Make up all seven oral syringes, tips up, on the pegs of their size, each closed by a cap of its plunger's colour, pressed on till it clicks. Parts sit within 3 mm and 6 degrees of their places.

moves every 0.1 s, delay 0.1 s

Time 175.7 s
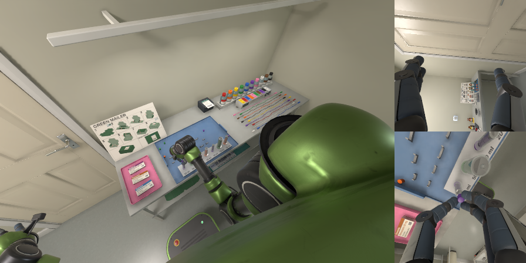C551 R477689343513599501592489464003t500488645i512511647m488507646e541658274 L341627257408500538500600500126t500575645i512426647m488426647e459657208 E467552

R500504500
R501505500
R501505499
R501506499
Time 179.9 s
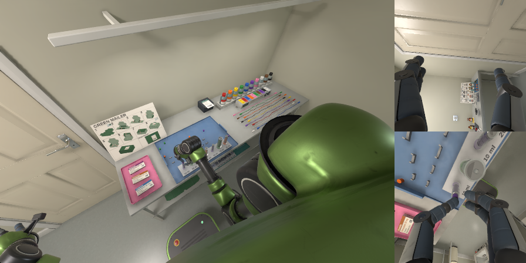C551 R480690344505600499593495464010t500489642i512516646m488516647e543658271 L341627258408500538500600500126t500575645i512426647m488426647e459657209 E467552

R501508501t500480507i500502500m500503500
R497501504498502498500t500479506
R488498511498504498500t500478506m500502500
R475499521499506499500t500478505i500501500
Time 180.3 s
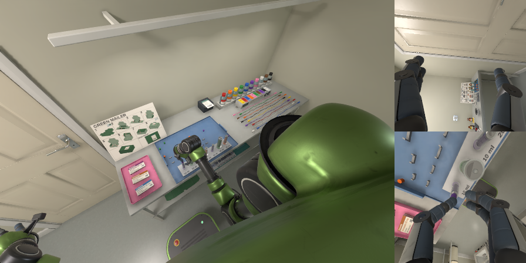C551 R480689344505600498593495463019t500482646i512518646m488518647e542658272 L341627258408500538500600500126t500575645i512426647m488426647e458657209 E467552

R462498531500506499500t500498500
R454497537500506500500t500510497
R449497541501506500500t500513496
R446500544501506501500m500485497
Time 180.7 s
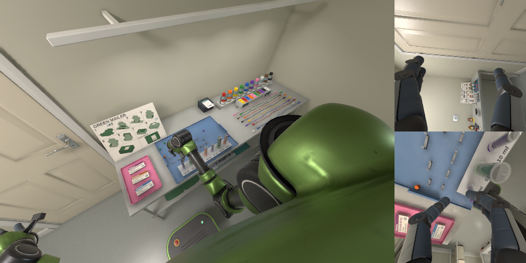C551 R469689353507600496590492457036t500474648i512518646m488536649e534657282 L341627257408500538500600500126t500575645i512426647m488426647e458657209 E467552

R443503544501506501500m500474496
R441505544501506501500m500468494
R444506543501506501500t500501500m500491498
R448510542501506501500m500501500
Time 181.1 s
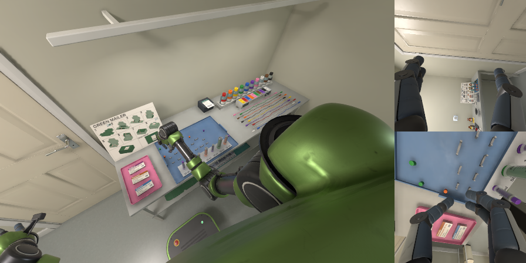C551 R451690367507600496587492451020t500479645i512518646m488514645e520652296 L341627257408500538500600500126t500575645i512426647m488426647e459657208 E467552

R453519538501506501500m500505502
R458531535501506501500
R466540528501506501500
R477544519501506501500m500501500
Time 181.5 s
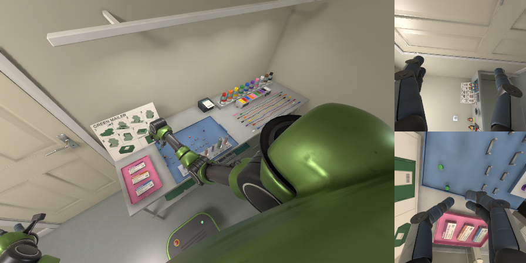C551 R435698380507600495583492445021t500480645i512518646m488518647e507644309 L341627257408500538500600500126t500575645i512426647m488426647e459657208 E467552

R488538510m500501500
R496528503501503501500
R499516500
R501508499
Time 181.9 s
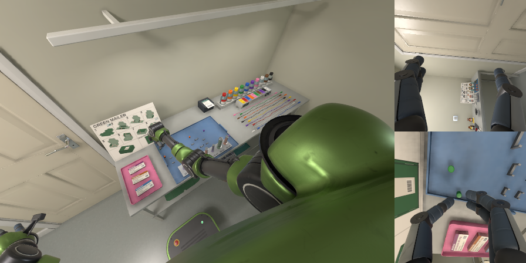C551 R430710384506600495581492441021t500480645i512518646m488518647e501638314 L341627257408500538500600500126t500575645i512426647m488426647e459657208 E467552

hold
hold
R501500500
hold
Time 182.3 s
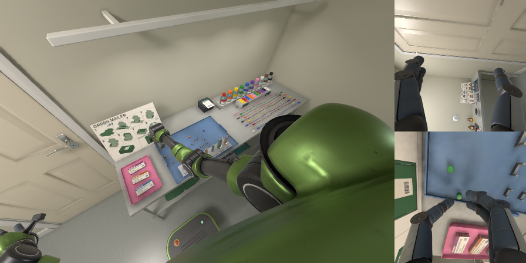C551 R430711384506600496580493441021t500480645i512518646m488519647e500637315 L341627257408500538500600500126t500575645i512426647m488426647e459657208 E467552

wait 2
R501501500
R501504501
R500508501
R500511501
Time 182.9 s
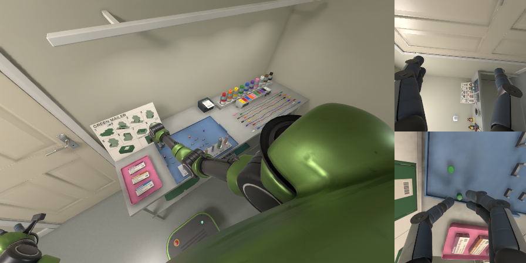C551 R430712384506600496580493441021t500480645i512518646m488519647e500637315 L341627257408500538500600500126t500575645i512426647m488426647e459657208 E467552

R500512500
R501512499
R501510499
R501507499
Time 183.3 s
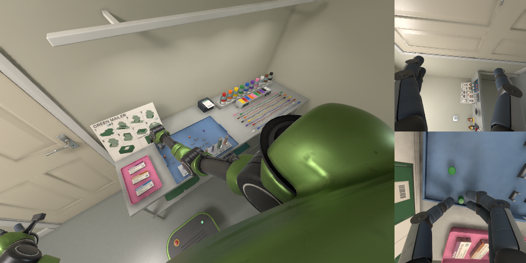C551 R430716385506600496580493441021t500480645i512518646m488519647e499636316 L341627257408500538500600500126t500575645i512426647m488426647e459657208 E467552

hold
hold
hold
hold
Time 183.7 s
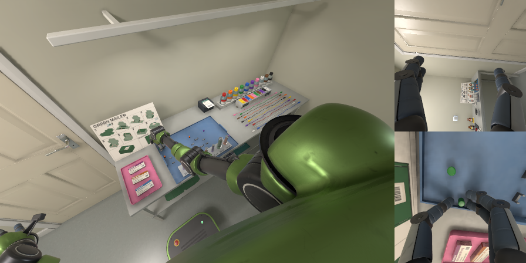C551 R430718385506600496580493441021t500480645i512518646m488519647e498635317 L341627257408500538500600500126t500575645i512426647m488426647e459657208 E467552

Rt500505500i500496500m500495500
hold
Rt500505500i500496500m500495500
Rt500505500i500495500m500495500
Rt500504500m500496500
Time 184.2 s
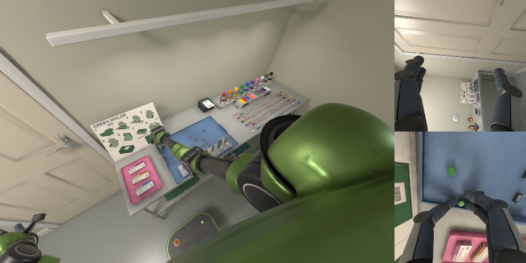C551 R430718385506600496580493441012t500485645i512515646m488514647e498635317 L341627257408500538500600500126t500575645i512426647m488426647e459657208 E467552

Rt500502500i500499500m500498500
Rt500504498i500498499m500496498
Rt500507497i500496498m500494497
R502497499t500508496i500495498m500493497
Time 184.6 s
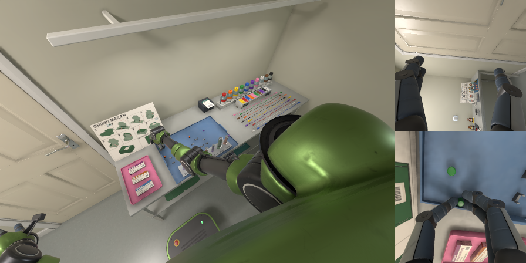C551 R430718385506600496580493441006t500488645i512511646m488512647e498635317 L341627257408500538500600500126t500575645i512426647m488426647e459657208 E467552

R502492499t500507497
R502482499m500492497
R502470499t500505499
R505458497
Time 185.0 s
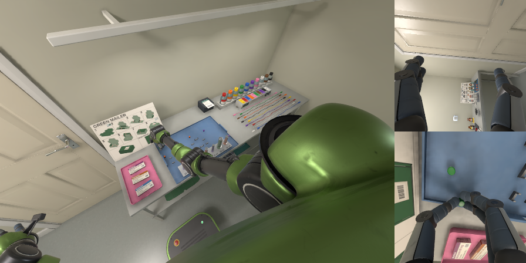C551 R430714384506600496580493441002t500490644i512507644m488512647e499636316 L341627257408500538500600500126t500575645i512426647m488426647e459657208 E467552

R509446495t500505498i500499500m500491497
R515440492
R523439489
R532444484
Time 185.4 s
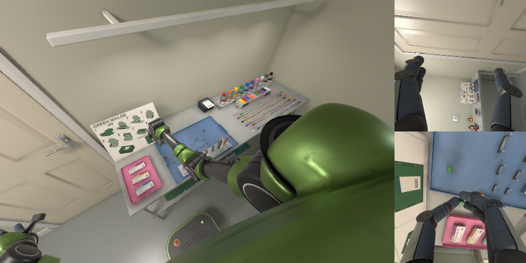C551 R433697383505600496581494441002t500490644i512507644m488512647e503640312 L341627257408500538500600500126t500575645i512426647m488426647e459657208 E467552

R540451479
R548460476
R554471473
R558481471
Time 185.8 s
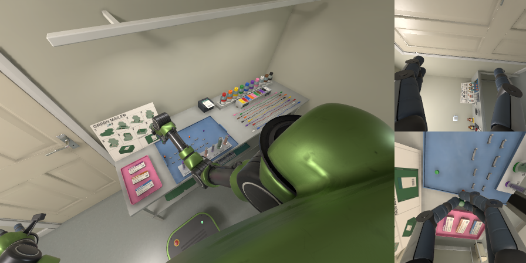C551 R446682377505600497581494441002t500490644i512506644m488512647e511646306 L341627257408500538500600500126t500575645i512426647m488426647e459657208 E467552

R561489470
R561495469
R562498469
R562500469
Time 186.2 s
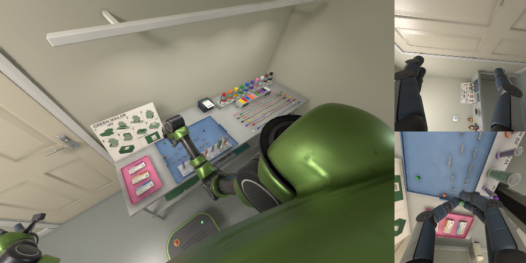C551 R465678367505600496581494441002t500490644i512506644m488512647e523653296 L341627257408500538500600500126t500575645i512426647m488426647e459657208 E467552

R562500469
R557501471
R551501474
R538502480m500490496
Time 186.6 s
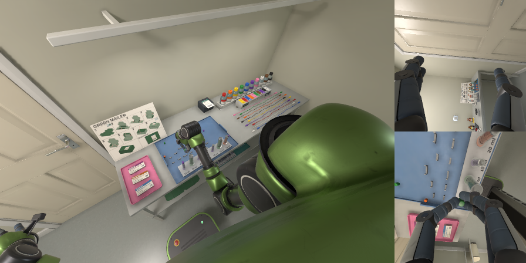C551 R484678358505600496581494441002t500490644i512506644m488512647e535657283 L341627257408500538500600500126t500575645i512426647m488426647e459657208 E467552

R523504488
R510505494
R503504498
R501503499
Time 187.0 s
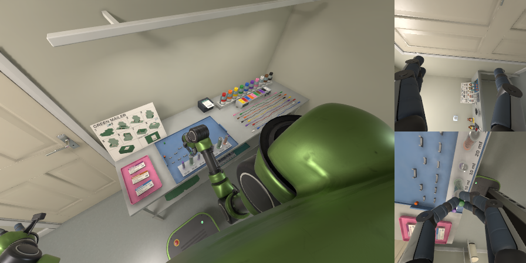C551 R492679354505600496581493441002t500490644i512506644m488512647e539658276 L341627257408500538500600500126t500575645i512426647m488426647e458657208 E467552

hold
hold
R501500499
hold
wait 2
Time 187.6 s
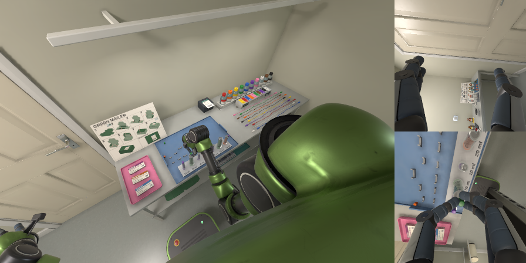C551 R492680354506600496580493441002t500490644i512506644m488512647e540658276 L341627257408500538500600500126t500575645i512426647m488426647e459657208 E467552

hold
R500501499
R500502499
R500503499
R500504499
R500505499
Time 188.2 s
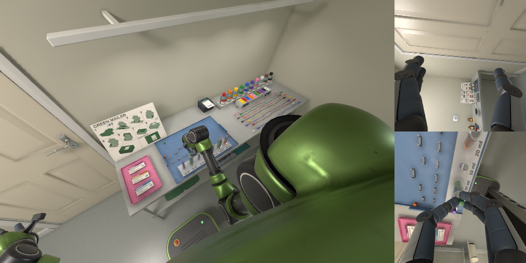C551 R492681354506600496580493441002t500490644i512506644m488512647e540658275 L341627257408500538500600500126t500575645i512426647m488426647e459657208 E467552

R500505499
R500505499
R501505499
R501505499t500504499m500489496
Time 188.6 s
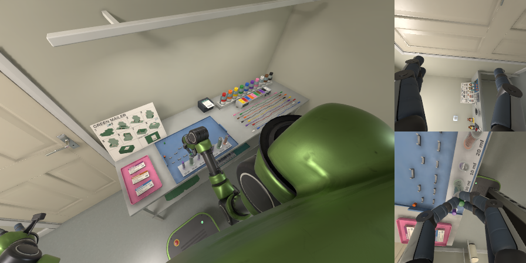C551 R492682354506600496580493441002t500490644i512506644m488512647e540658275 L341627257408500538500600500126t500575645i512426647m488426647e459657208 E467552

hold
R501502500
hold
hold
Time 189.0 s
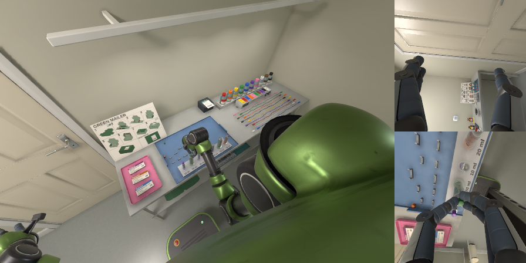C551 R492684354506600496580493441002t500489645i512506644m488511646e540658274 L341627257408500538500600500126t500575645i512426647m488426647e459657208 E467552

hold
Rt500503499m500495498
Rt500500499m500499500
Rt500498500i500502500m500502500
Rt500497500i500503500m500503500
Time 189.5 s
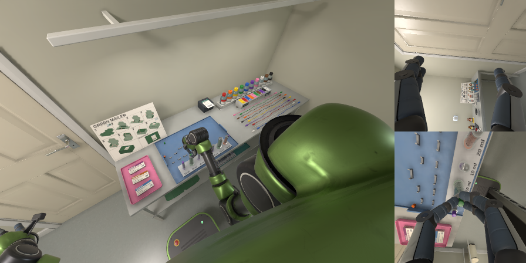C551 R492684354506600496580493441003t500488645i512506644m488512647e540658274 L341627257408500538500600500126t500575645i512426647m488426647e459657208 E467552

Rt500496500i500505500m500504500
hold
Rt500497500i500504501
Ri500504502
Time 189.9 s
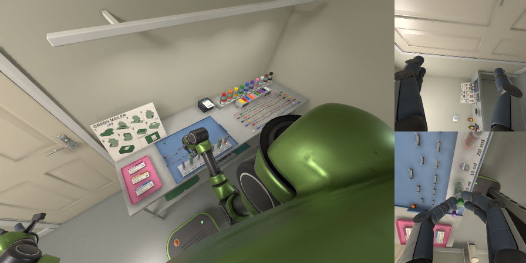C551 R492684354506600496580493441011t500484645i512510644m488515647e540658274 L341627257408500538500600500126t500575645i512426647m488426647e459657208 E467552

R500496499i500504502
R500491499i500504501
R501487498
R502486497
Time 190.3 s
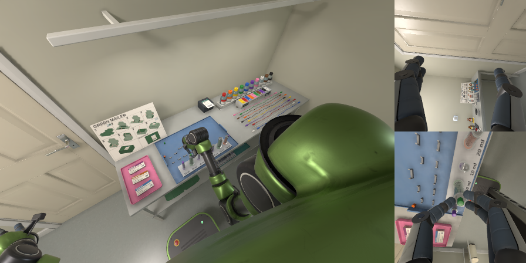C551 R492683354506600496580493441015t500483645i512515646m488516647e540658275 L341627257408500538500600500126t500575645i512426647m488426647e459657208 E467552

R505488494
R508492491
R509497489
R507502490
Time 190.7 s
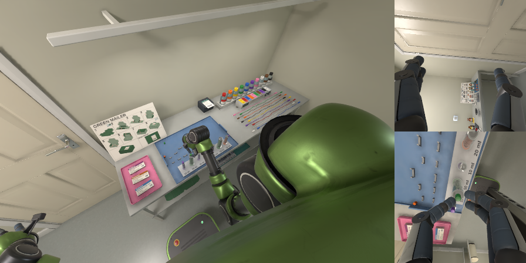C551 R493679352505600496581493441016t500483645i512516646m488516647e540658274 L341627257408500538500600500126t500575645i512426647m488426647e459657208 E467552

R504506494
R502509497
R500511500
R499512501
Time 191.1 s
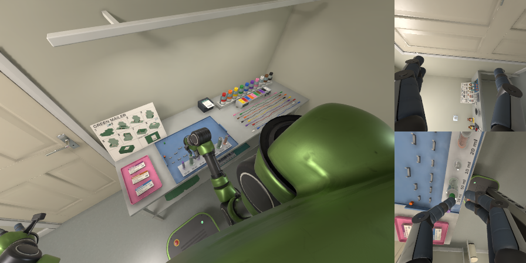C551 R494680350505600496580493441016t500483645i512516646m488516647e542658272 L341627257408500538500600500126t500575645i512426647m488426647e458657209 E467552

R499514500
R501514499t500496503
R502514499t500493504
Rt500490505
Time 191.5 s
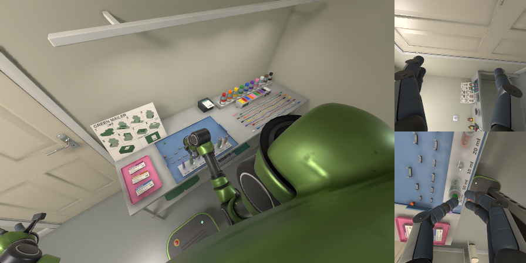C551 R493682351504600497581495441010t500489642i512516646m488516647e542658272 L341628258408500538500600500126t500575645i512426647m488426647e459657209 E467552

Rt500488506
Rt500487506
Rt500485507
Rt500484507
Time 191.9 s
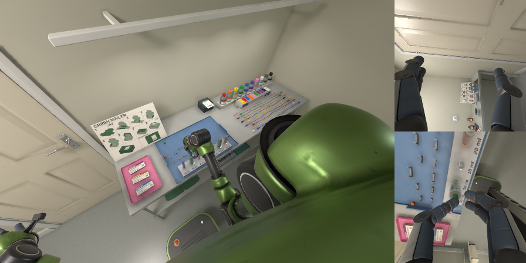C551 R493682352504600498581495441010t500489642i512516646m488516647e542658272 L341628258408500538500600500126t500575645i512426647m488426647e459657209 E467552

R503511499t500481506i500502500m500503499
R504505504498503498500t500479506m500503500
R505499511498506498500t500478506
R508498525499508499500t500479505
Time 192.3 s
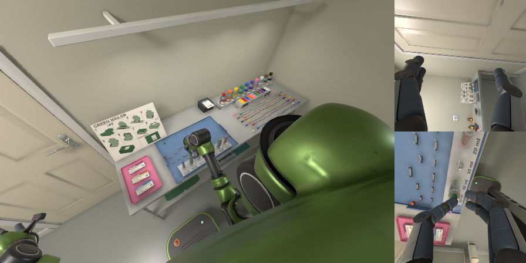C551 R493681352504600497580495441015t500486644i512518646m488518646e541658273 L341627258408500538500600500126t500575645i512426647m488426647e458657210 E467552

R511500540499509499500t500482504
R514498553500509499500t500503499
R516497559500509499500t500512497
R517498562500509500500t500513497
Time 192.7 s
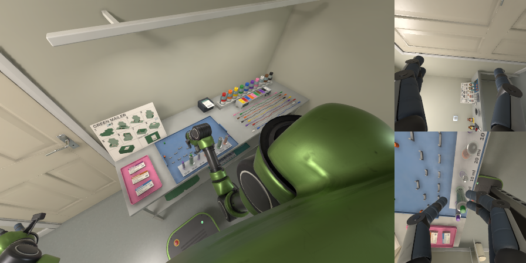C551 R497681361505600495574493433034t500467649i512518646m488519647e538658279 L341627257408500539500600500126t500575645i512426647m488426647e458657208 E467552

R517498563501509500500
R517499564501509500500
R517500564501509500500
R517502564501509500500t500501499
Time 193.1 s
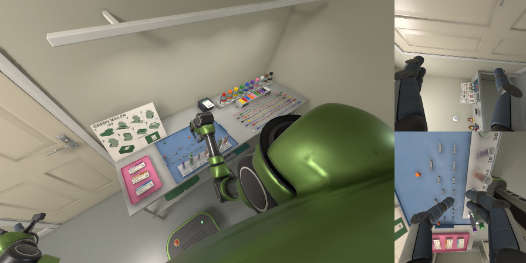C551 R502681383505600495567493426022t500479646i512518646m488519647e534655296 L341627257408500539500600500126t500575645i512426647m488426647e459657208 E467552

R518504563501509500500
R517509562501509500500
R517514561501509500500
R516523558501509500500
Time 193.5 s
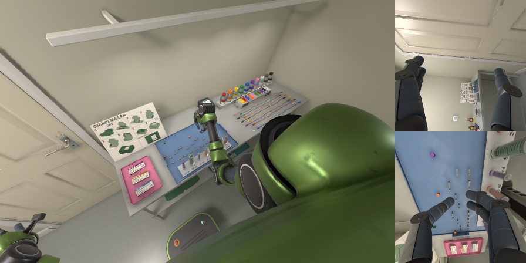C551 R507682404504600494559493419021t500480645i512518646m488519647e533649311 L341627257408500539500600500126t500575645i512426647m488426647e459657208 E467552

R514532553501509500500
R512543544501509500500
R509550534501509500500
R506552522501509500500
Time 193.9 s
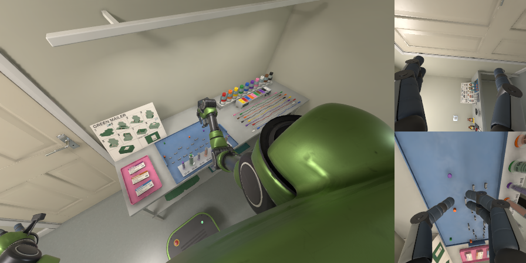C551 R512692422503600493550493414021t500480645i512518646m488519647e532641325 L341627257408500539500600500126t500575645i512426647m488426647e459657208 E467552

R504547512501509500500
R501535504
R500522500
R500511499
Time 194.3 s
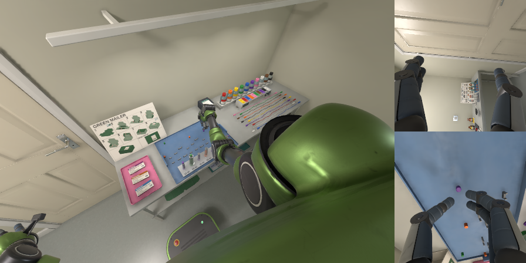C551 R514708428503600493542492409021t500480645i512518646m488519647e532637332 L341627257408500539500600500126t500575645i512426647m488426647e459657208 E467552

R500505499501501500500
hold
hold
hold
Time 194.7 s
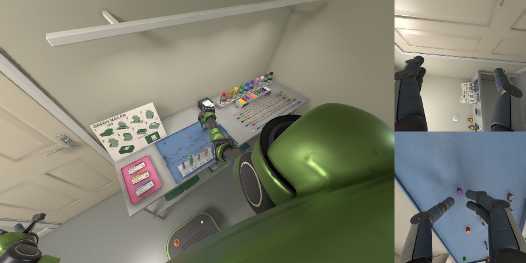C551 R514711429502600494540493409021t500480645i512518646m488519647e532636332 L341627257408500538500600500126t500575645i512426647m488426647e459657208 E467552

hold
hold
hold
R500499498
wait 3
R500501499
R500504499
R500508499
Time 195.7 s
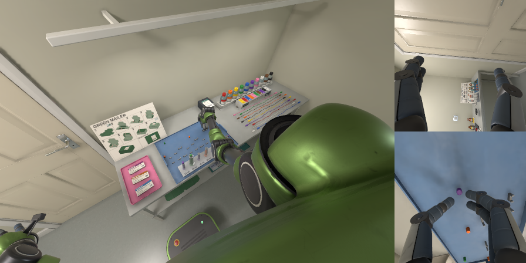C551 R514711428502600494540493409021t500480645i512518646m488519647e532636332 L341627257408500538500600500126t500575645i512426647m488426647e459657208 E467552

R500511499
R500513498
R500512499
R500509499
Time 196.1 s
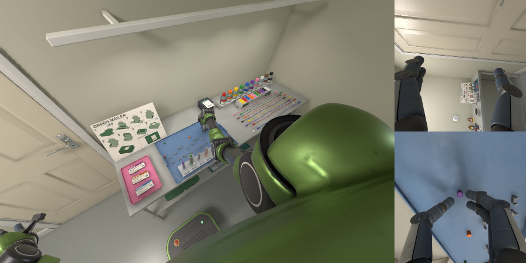C551 R514715428502600494540493409021t500480645i512518646m488519647e532635333 L341627257408500538500600500126t500575645i512426647m488426647e459657208 E467552

R500506499
hold
hold
hold
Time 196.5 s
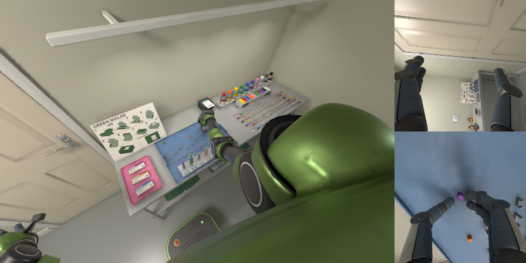C551 R514718428502600494540493409021t500480645i512518646m488519647e532635334 L341627257408500538500600500126t500575645i512426647m488426647e459657208 E467552

hold
Rt500504500i500496500m500495500
hold
Rt500504500i500496500m500494500
Rt500504500i500496500m500494500
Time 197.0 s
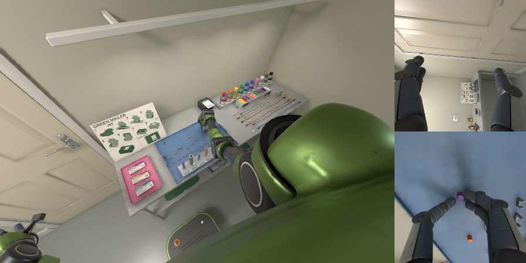C551 R514718428502600494540493409014t500484645i512515646m488515647e532635334 L341627257408500538500600500126t500575645i512426647m488426647e459657208 E467552

Rt500504500i500496500
Rt500501500i500499500m500499499
Rt500504499i500497499m500496499
Rt500507497i500495498m500494498
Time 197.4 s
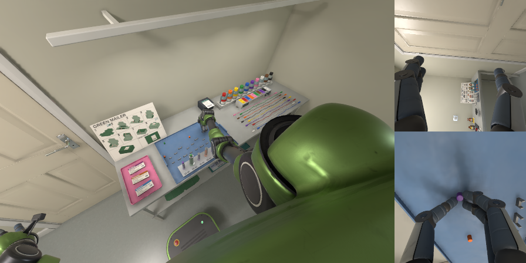C551 R514718428502600494540493409008t500487645i512513646m488511646e532635334 L341627257408500538500600500126t500575645i512426647m488426647e459657208 E467552

Rt500508497i500494498m500493498
hold
R500496499500499500500i500492497
R500492499500497500500
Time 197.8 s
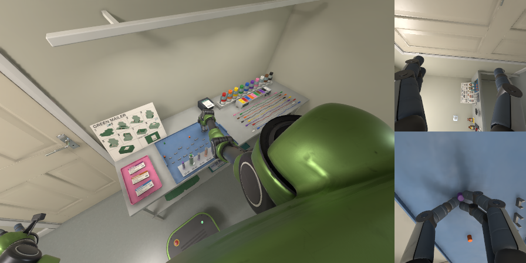C551 R514718428502600494540493409001t500490644i512513646m488504645e532635334 L341627257408500538500600500126t500575645i512426647m488426647e459657208 E467552

R500482498500495500500i500491497
R500471496500494500500
R499457491500493500500
R498447482500493500500
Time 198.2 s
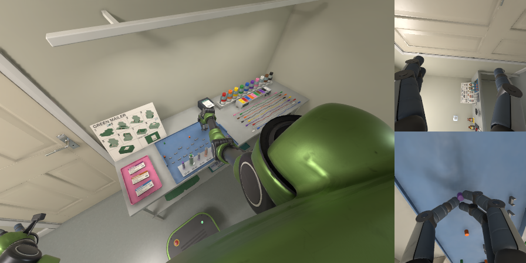C551 R513711428503600494545493411001t500490644i512512646m488504644e532636332 L341627257408500538500600500126t500575645i512426647m488426647e459657208 E467552

R496443471500493500500
R494446458500493499500
R492456446500493499500
R490467437499493500500
